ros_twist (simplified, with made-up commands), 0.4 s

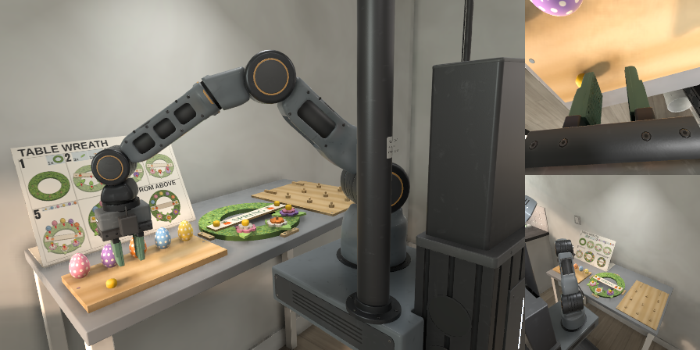R 323 448 55, 0 -1 -100, -6 -100 1, 29. Base. Camera -385 625 347, 78 -58 -21, -61 -79 -6

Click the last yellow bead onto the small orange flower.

twist: {linear: {x: -0.029, y: 0.093, z: -0.002}, angular: {x: 0.00, y: 0.00, z: 0.00}}
gripper: {position: 0.029}
cmd_vel: {linear: {x: 0.000, y: 0.000}, angular: {z: 0.000}}
